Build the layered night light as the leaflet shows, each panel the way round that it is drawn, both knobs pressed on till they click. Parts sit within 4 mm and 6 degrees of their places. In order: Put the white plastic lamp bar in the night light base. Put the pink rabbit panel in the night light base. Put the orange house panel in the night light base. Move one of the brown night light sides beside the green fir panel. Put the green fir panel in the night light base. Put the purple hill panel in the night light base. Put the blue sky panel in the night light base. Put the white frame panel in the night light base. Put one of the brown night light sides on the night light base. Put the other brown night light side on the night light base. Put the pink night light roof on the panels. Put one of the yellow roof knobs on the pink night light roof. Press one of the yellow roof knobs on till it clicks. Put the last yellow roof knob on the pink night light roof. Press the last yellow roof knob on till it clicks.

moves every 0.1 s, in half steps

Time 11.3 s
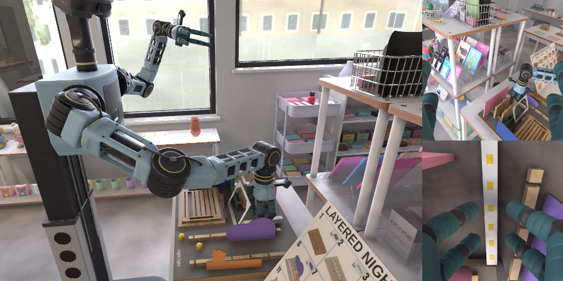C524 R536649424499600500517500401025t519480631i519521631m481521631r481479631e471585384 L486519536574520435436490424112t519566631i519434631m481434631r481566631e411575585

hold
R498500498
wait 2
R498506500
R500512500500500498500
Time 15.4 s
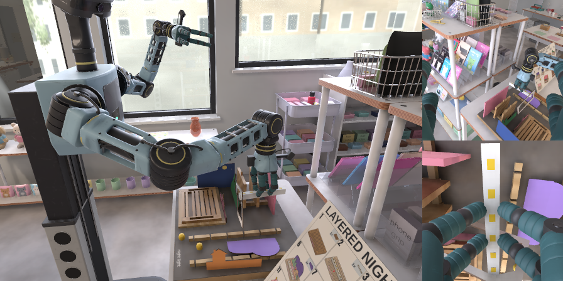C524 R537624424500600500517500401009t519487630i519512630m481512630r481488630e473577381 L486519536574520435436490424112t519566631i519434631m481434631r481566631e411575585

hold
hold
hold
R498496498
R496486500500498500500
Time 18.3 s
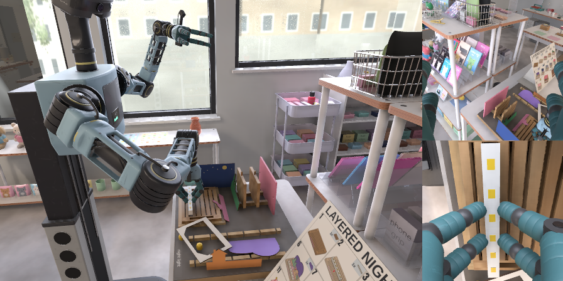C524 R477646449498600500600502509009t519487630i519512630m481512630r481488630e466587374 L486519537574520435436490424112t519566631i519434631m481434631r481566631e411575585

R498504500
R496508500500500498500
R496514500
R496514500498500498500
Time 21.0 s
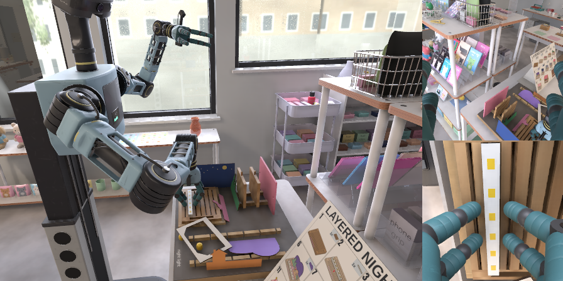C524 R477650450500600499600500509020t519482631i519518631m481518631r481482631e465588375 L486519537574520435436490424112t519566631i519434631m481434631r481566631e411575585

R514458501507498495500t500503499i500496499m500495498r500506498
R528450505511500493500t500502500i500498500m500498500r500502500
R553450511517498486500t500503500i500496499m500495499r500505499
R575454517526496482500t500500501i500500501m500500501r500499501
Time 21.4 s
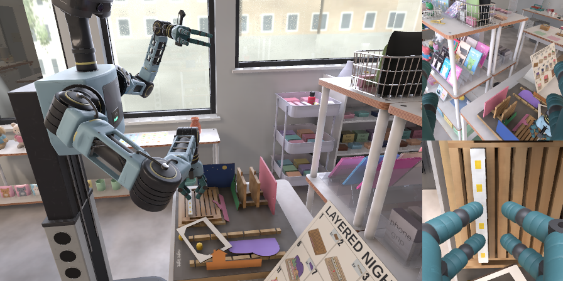C524 R481643451504600505599496510016t519484631i519516630m481515630r481485630e466585373 L486519537574520435436490424112t519566631i519434631m481434631r481566631e411575585

R589472519528496479500t500503499i500496499m500496499r500505499
R587492518528496479500t500499500i500501501m500502501r500499501
R567514513522496482500
R543528508515496487500t500499501m500502501r500497501
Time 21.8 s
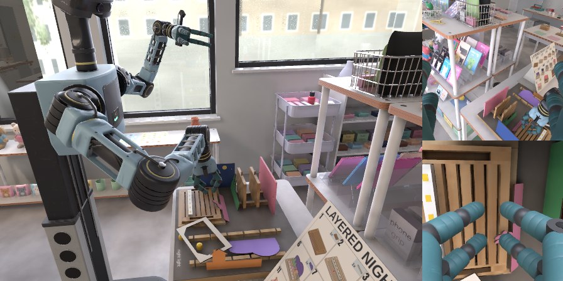C524 R495640454514597519598484510015t519484630i519515631m481515631r481486631e466583370 L486519537574520435436490424112t519566631i519434631m481434631r481566631e411575585

R522524502509498493500
hold
hold
hold
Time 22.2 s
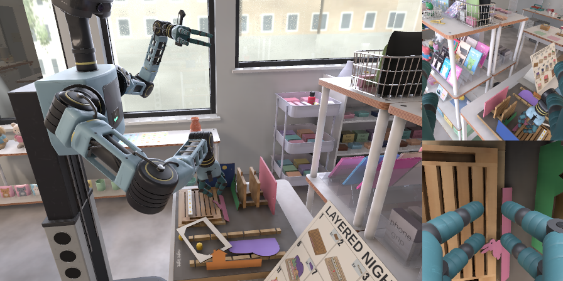C524 R498643455517596523597480511016t519484631i519516631m481516631r481484631e465584370 L486519537574520435436490424112t519566631i519434631m481434631r481566631e411575585

hold
R498510498
R498520496500502502500
R498528496
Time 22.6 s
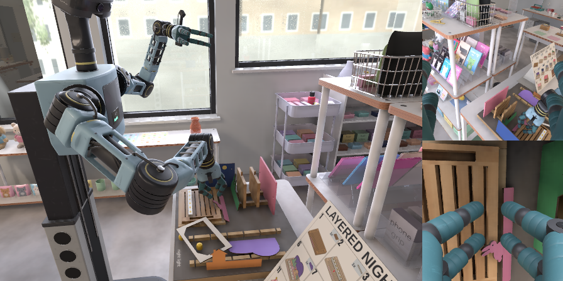C524 R498645455516596523598481510016t519484631i519516631m481516631r481484631e464585370 L486519537574520435436490424112t519566631i519434631m481434631r481566631e411575585

R498526496
R498518498
R498510496
R505508490
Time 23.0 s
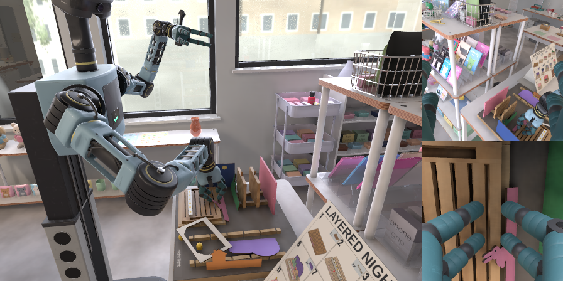C524 R498648455516596522598481510016t519484631i519516631m481516631r481484631e464586371 L486519537574520435436490424112t519566631i519434631m481434631r481566631e411575585

R511510485
R511508485
R509506489
R509502493
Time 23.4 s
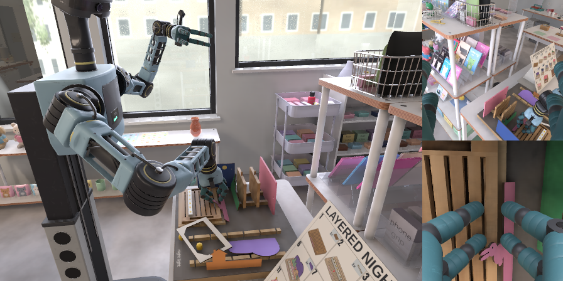C524 R500649453516596522598482510016t519484631i519516631m481516631r481486630e464586370 L486519537574520435436490424112t519566631i519434631m481434631r481566631e411575585

R509498495r500497501
R513494495500500502500
R514488497r500497501
R518482498500500504500r500499501
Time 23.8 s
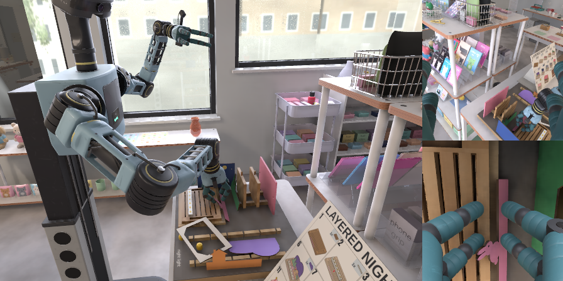C524 R502648453515596522598483510016t519484631i519516631m481516631r481483631e464585370 L486519536574520435436490424112t519566631i519434631m481434631r481566631e411574585

R520480498500500504500
R522484496501500506500r500501500
R523490494501500506500
R517494496
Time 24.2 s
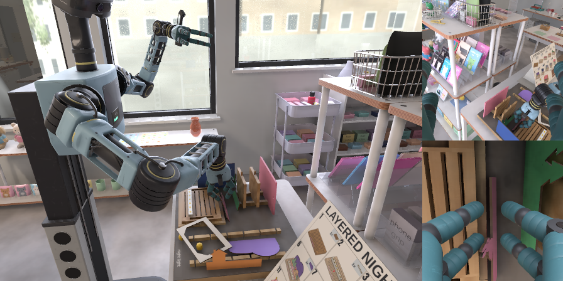C524 R506646452512597522598486510016t519484631i519516631m481516631r481483631e466584371 L486519537574520435436490424112t519566631i519434631m481434631r481566631e411575585

hold
hold
hold
R498500498500500500500
R498500498
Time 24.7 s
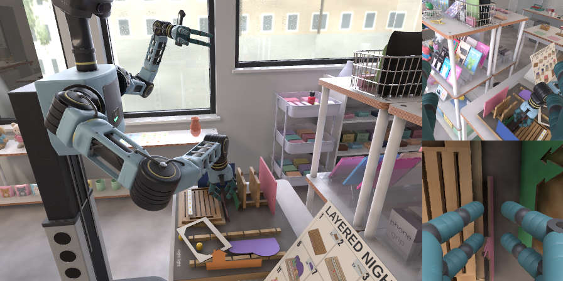C524 R507645452511597522599486510016t519484631i519516631m481516631r481483631e466584372 L486519537574520435436490424112t519566631i519434631m481434631r481566631e411575585

hold
R496500498498500500500
R496498496t500505500i500495500m500495500r500506500
hold
Rt500505500i500495500m500495500r500506500
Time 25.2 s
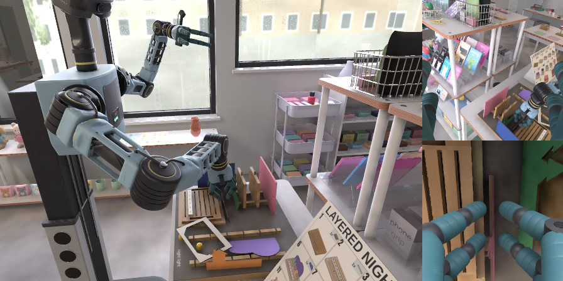C524 R507645452511597522599487510009t519488631i519513631m481513631r481487631e466583372 L486519537574520435436490424112t519566631i519434631m481434631r481566631e411575585

Rt500506500i500495500m500495500r500506500
Rt500505500i500495500m500495500r500506500
Rt500506500i500495500m500495500r500506500
R498496500i500495500m500499500r500501500
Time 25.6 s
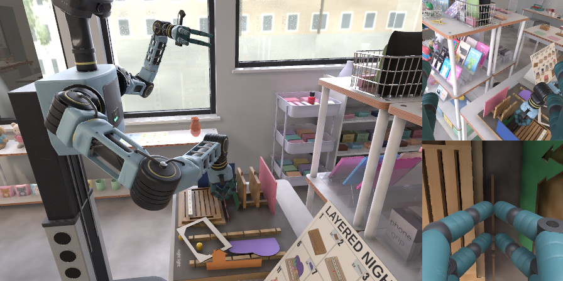C524 R507645452511597521599487510000t519493631i519508631m481509631r481492632e466583372 L486519537574520435436490424112t519566631i519434631m481434631r481566631e411575585

R498492500t500505498i500493497m500492497r500508496
R498486500t500505496i500491495m500490495r500510494
R498482498t500502498i500496497m500495497r500506497
R498484498r500505498
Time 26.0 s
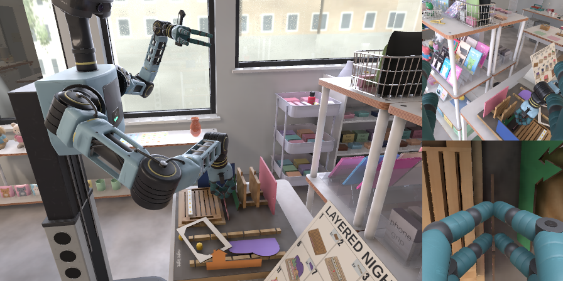C524 R507643452511597522599487510000t519494631i519507631m481508631r481493631e467583372 L486519537574520435436490424112t519566631i519434631m481434631r481566631e411575585

hold
Rt500502499i500497499m500495498
hold
hold
R498486498500502500500
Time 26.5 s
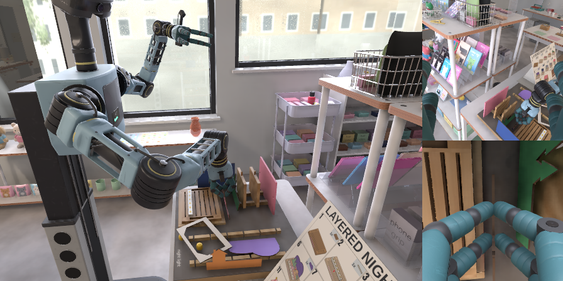C524 R507642452511597522599487510000t519494631i519507631m481509631r481493631e467582372 L486519537574520435436490424112t519566631i519434631m481434631r481566631e411575585

R498472500500508500500
R496460500500524500500
R494454501500542500500
R492458501500560502500
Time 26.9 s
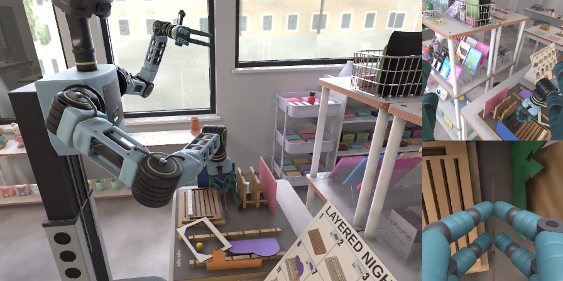C524 R506637452513597520599487499000t519494631i519507631m481509631r481493631e467581371 L486519536574520435436490424112t519566631i519434631m481434631r481566631e411575585

R490464503502572502500
R490470501502580504500
R490476499502584504500
R488482497502584504500e502516520
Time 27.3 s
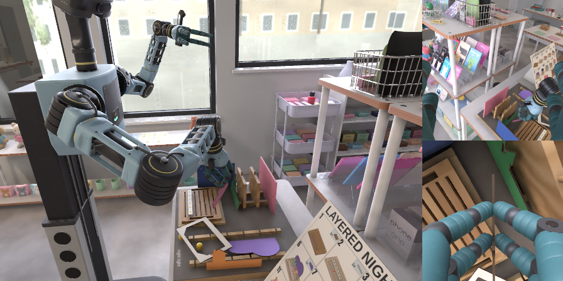C524 R505632453518597515592489463000t519494631i519507631m481509631r481493631e468581373 L486519537574520435436490424112t519566631i519434631m481434631r481566631e411575585

R488486495502584502500
R486490495502584502500
R485492491502584502500
R485494491502584502500
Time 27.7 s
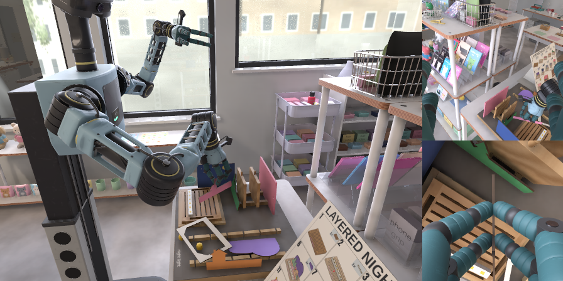C524 R503630452521598505560491420000t519494631i519507631m481509631r481493631e468584376 L486519537574520435436490424112t519566631i519434631m481434631r481566631e411575585

R483496488502584500500
R481498488502584500500
R479500486504584500500
R477500486504584500500e503502510
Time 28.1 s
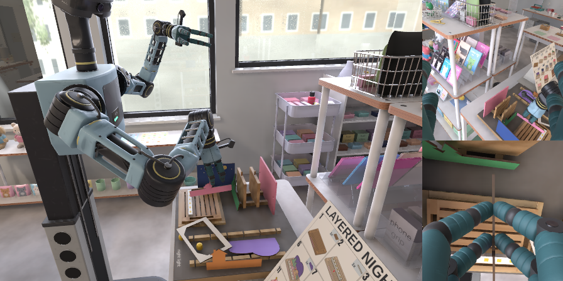C524 R501629450521598497516493401000t519494631i519507631m481509631r481493631e468587379 L486519537574520435436490424112t519566631i519434631m481434631r481566631e411575585

R475502486504584500500e510488505
R473502485502584500500e514478503
R471504483502584500500e516470500
R469506485504584500500e514472499
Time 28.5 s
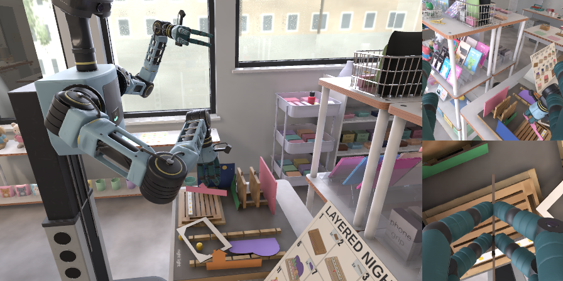C524 R497630448518598490474495404000t519494631i519507631m481509631r481493631e469584379 L486519537574520435436490424112t519566631i519434631m481434631r481566631e411575585

R467506485504584498500e512472499
R467508487504584498500e510476499
R465510487502584498500e510480501
R463512488502584498500e510480501
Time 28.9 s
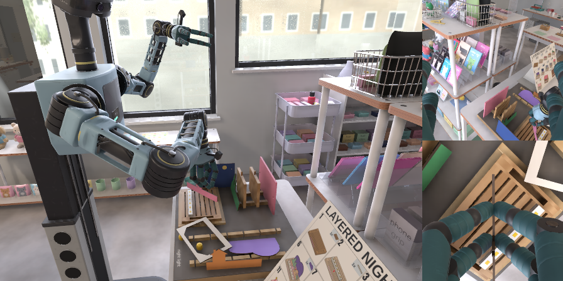C524 R491631446512598484428498431000t519494631i519507631m481509631r481493631e471580379 L486519537574520435436490424112t519566631i519434631m481434631r481566631e411575585

R461514490502584498500e504492502
R461516492502582498500e502496502
R462522494502578498500e500500502
R468528495502562498500e498506502
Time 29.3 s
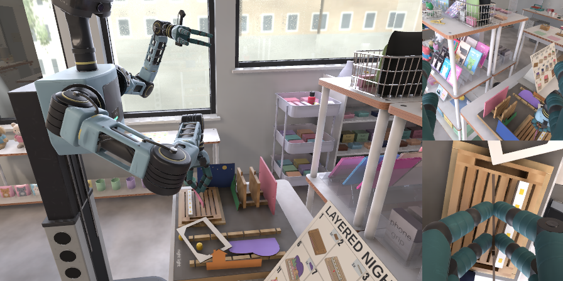C524 R486634445506598482406499466000t519494631i519507631m481509631r481493631e472579379 L486519537574520435436490424112t519566631i519434631m481434631r481566631e411575585

R478530496500544498500
R486522497
R492512497500510500500
hold
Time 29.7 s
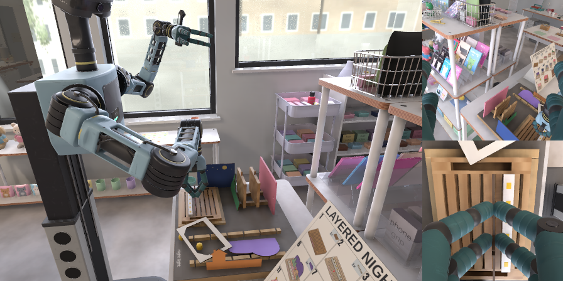C524 R482638444502598481401500490000t519494631i519507631m481509631r481493631e471581379 L486519537574520435436490424112t519566631i519434631m481434631r481566631e411575585

hold
R498500498
hold
R498500498498500498500
R498502498492500495500
R498504498490500495500
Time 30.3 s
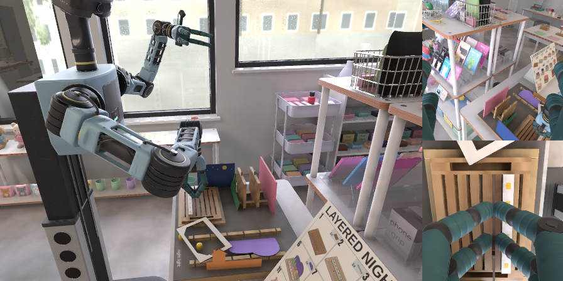C524 R482639444503598480401501490000t519494631i519507631m481509631r481493631e471581380 L486519537574520435436490424112t519566631i519434631m481434631r481566631e411575585

R498510500
R498510502
R498508502
R498506500502500500500
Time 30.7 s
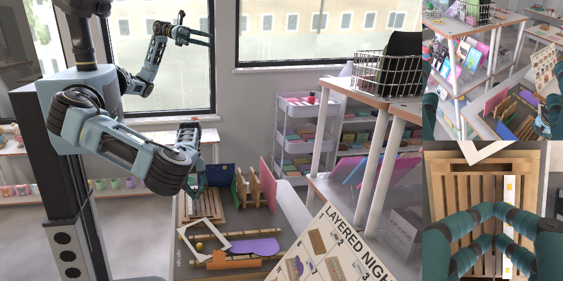C524 R482640445504597476401502490000t519494631i519507631m481509631r481493631e472581382 L486519537574520435436490424112t519566631i519434631m481434631r481566631e411575585

R498508498508500501500
R499512494510500499500
R499516492510500499500
R499514492
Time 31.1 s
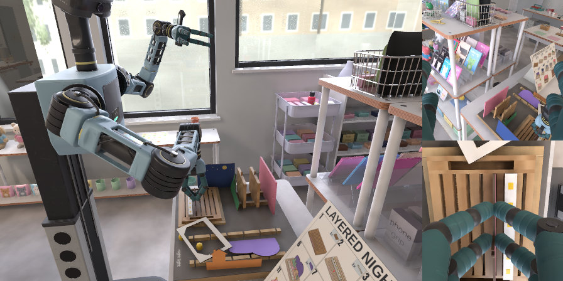C524 R482642445504598480401502490000t519494631i519507631m481509631r481493631e471582379 L486519537574520435436490424112t519566631i519434631m481434631r481566631e411575585

R496508496504500500500
hold
R498500498
hold
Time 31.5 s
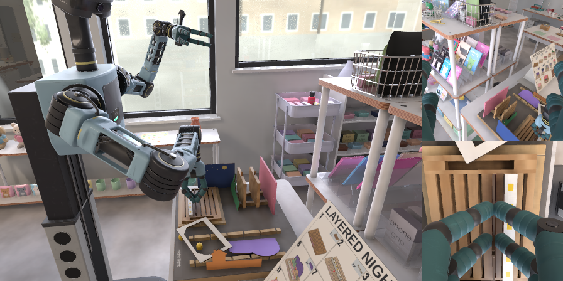C524 R482643444504598482401502490000t519494631i519507631m481509631r481493631e470582378 L486519537574520435436490424112t519566631i519434631m481434631r481566631e411575585

hold
hold
Rt500500499i500498499m500497499r500502499
Rt500496500i500502500m500501500r500498499
Rt500494501i500505500m500504500r500495500
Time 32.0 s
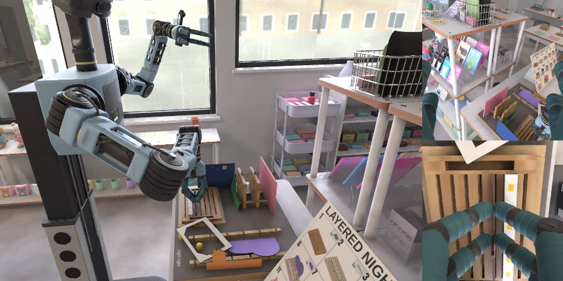C524 R482643444504598482401502490000t519493630i519508631m481509631r481492631e470582378 L486519537574520435436490424112t519566631i519434631m481434631r481566631e411575585

Rt500494501m500504500r500495500
Rr500496500
hold
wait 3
R498486498
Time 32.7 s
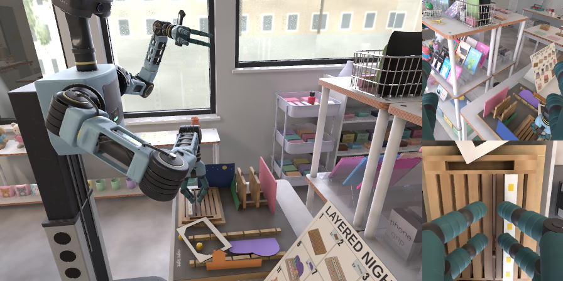C524 R482643444504598482401503490009t519487631i519512631m481513631r481487631e470582378 L486519537574520435436490424112t519566631i519434631m481434631r481566631e411575585

R498472496
R501454492500496500500
R504440482500490498500t500498500i500503500m500502500r500498500
R511424465500476496500
